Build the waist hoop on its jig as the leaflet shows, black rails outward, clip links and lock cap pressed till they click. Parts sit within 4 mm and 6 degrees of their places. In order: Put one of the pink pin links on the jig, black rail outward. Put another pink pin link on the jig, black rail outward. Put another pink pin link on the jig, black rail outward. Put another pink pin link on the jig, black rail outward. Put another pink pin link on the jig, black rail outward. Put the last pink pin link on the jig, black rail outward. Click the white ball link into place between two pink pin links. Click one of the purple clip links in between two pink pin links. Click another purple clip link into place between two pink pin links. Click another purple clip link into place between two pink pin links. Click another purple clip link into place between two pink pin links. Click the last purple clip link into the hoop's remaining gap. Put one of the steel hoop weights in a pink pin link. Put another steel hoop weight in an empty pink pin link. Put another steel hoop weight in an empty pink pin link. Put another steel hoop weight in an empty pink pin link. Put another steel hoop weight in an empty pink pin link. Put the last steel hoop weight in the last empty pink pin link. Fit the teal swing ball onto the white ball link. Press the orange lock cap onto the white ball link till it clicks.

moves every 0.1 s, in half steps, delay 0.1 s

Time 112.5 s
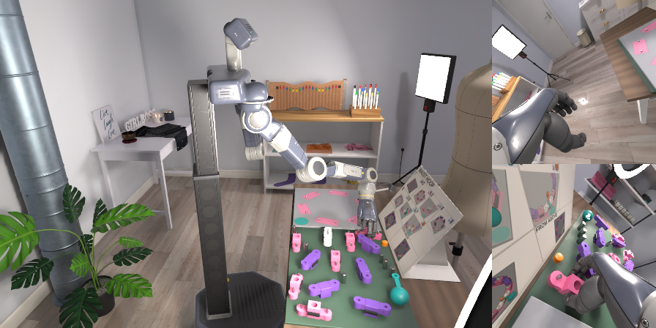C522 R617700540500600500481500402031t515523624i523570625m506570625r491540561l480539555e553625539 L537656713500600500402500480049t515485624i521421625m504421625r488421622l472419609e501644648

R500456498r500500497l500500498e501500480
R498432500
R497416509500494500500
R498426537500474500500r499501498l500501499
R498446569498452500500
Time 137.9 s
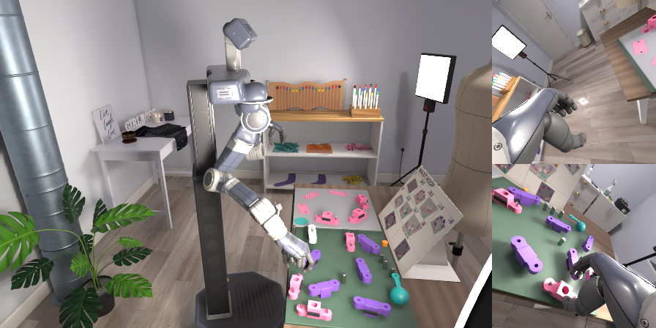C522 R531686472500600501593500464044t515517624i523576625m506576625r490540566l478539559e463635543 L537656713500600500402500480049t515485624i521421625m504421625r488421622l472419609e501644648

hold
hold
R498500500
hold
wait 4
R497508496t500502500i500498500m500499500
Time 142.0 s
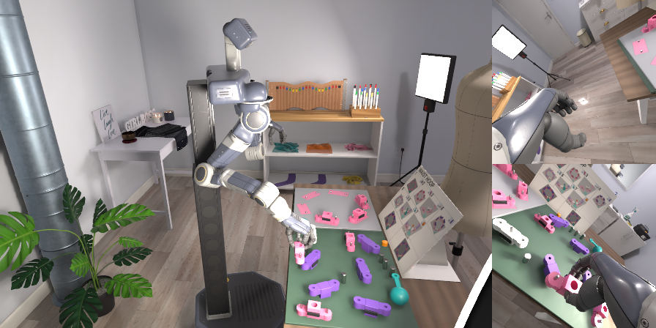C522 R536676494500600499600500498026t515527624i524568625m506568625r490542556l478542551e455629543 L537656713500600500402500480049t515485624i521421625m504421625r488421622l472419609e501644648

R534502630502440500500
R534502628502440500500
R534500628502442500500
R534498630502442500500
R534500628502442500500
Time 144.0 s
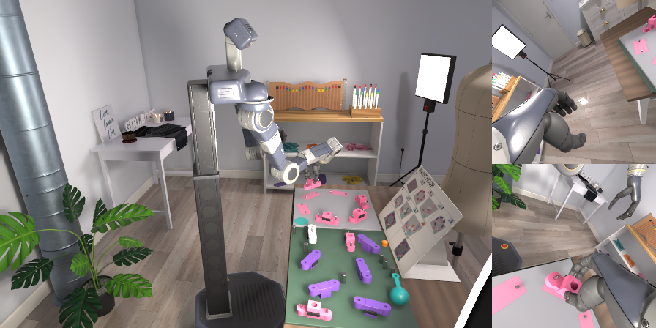C522 R574681630499600499447500585026t515527624i523568625m506568625r490543556l478542551e531635562 L537656714500600500402500480049t515485624i521421625m504421625r488421622l472419609e501644648

R501548504
R499528496
hold
R500500498t501526491i499487496m500486494r500501500
hold
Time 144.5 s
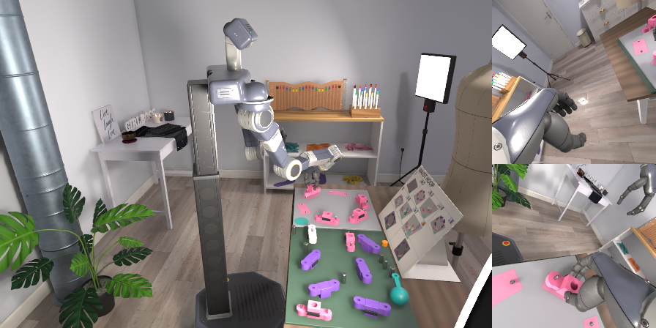C522 R574690632499600500444500583026t515527624i523568625m506568625r490543556l478542551e534633564 L537656713500600500402500480049t515485624i521421625m504421625r488421622l472419609e501644648

hold
hold
hold
hold
R496500499504498499500
R492502501506496499500
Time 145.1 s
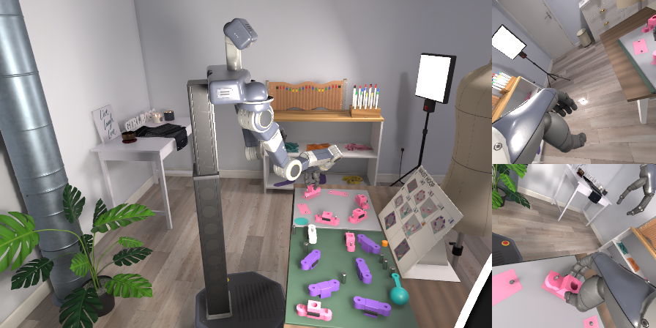C522 R574690632499600500444500583026t515527624i524568625m506568625r490543556l478542551e534633564 L537656713500600500402500480049t515485624i521421625m504421625r488421622l472419609e501644648

R494504501
R498504500
R500508498502500500500
R498512498
R497516496
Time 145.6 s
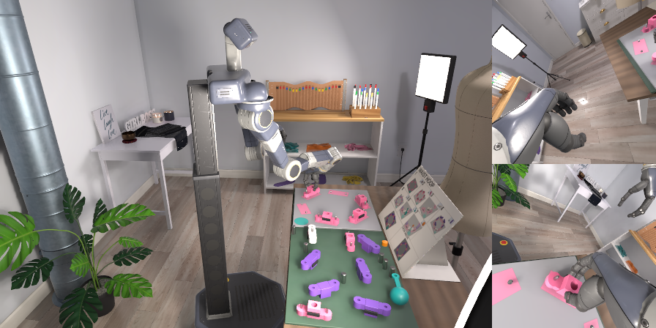C522 R574692633500600503443498582026t515527624i524568625m506568625r490543556l478542551e533633564 L537656713500600500402500480049t515485624i521421625m504421625r488421622l472419609e501644648

R498514498
R498508498
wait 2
R498500498t501514497i499494499m500493498
R498498498t500501500i500500501m500499500
Rt500499500i500502500m500501500
Rt500498500i500503500m500503500
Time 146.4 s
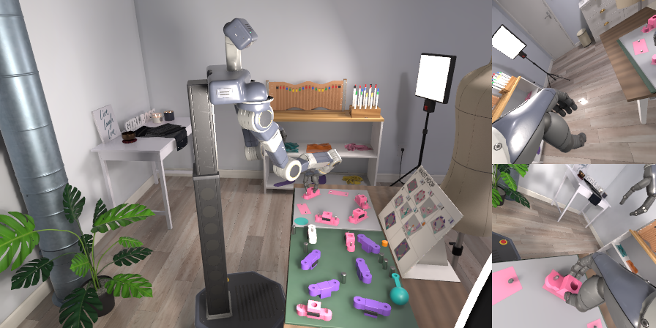C522 R574694633500600503443497582029t515525625i524569626m506569625r490543556l478542551e533633564 L537656713500600500402500480049t515485624i521421625m504421625r488421622l472419609e501644648

Rt500497499i500504499m500504499
Rt500492500i500507500m500508500r500499502l500499501
R500496498t500493500i500505500m500506500r500496504l501497503
R500490498m500503501r500499505l500499504
R500478498t500499500r500499503l500499503
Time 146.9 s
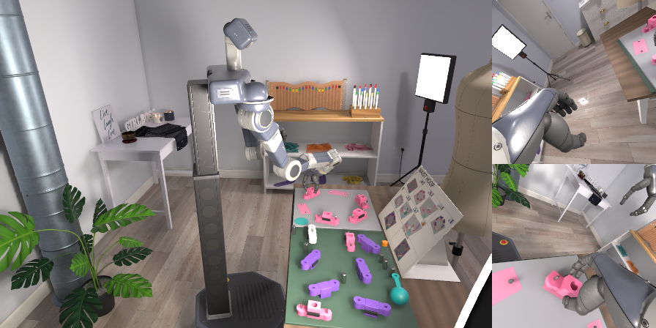C522 R574694633500600503443497582044t515517625i524576625m506577625r490541559l478540553e533633564 L537656713500600500402500480049t515485624i521421625m504421625r488421622l472419609e501644648

R497468496r500501504l501499505
R497452496
R498444498r500501503l501500504
R498452498r500500502
R498466498
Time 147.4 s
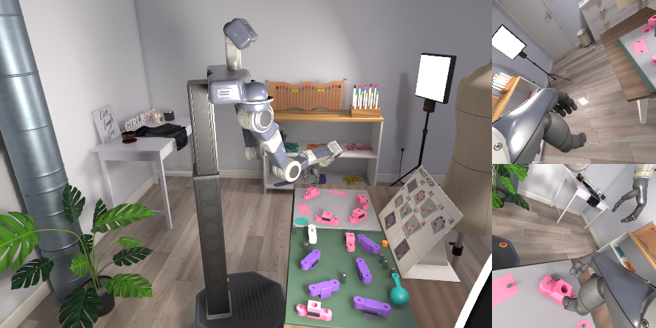C522 R573682633500600503443497582044t515517625i524576625m506577625r490542564l479539559e533634563 L537656713500600500402500480049t515485624i521421625m504421625r488421622l472419609e501644648

Rr500499501
R500494498r500499501
hold
hold
B500500501
B501498511
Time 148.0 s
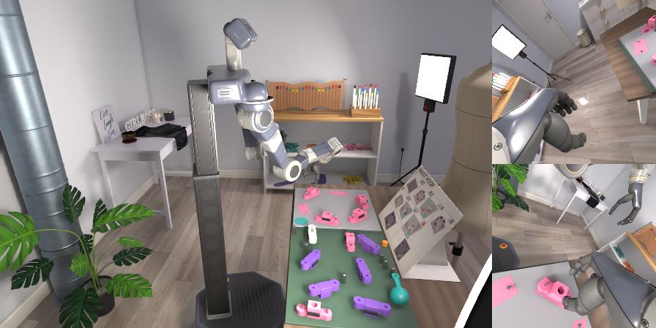C522 R574679632500600503443497582044t515517625i524576625m506577625r490540566l479539560e533634564 L537656713500600500402500480049t515485624i521421625m504421625r488421622l472419609e501644648

B502494528
B503489545
B504487555
B504487557
B504489550
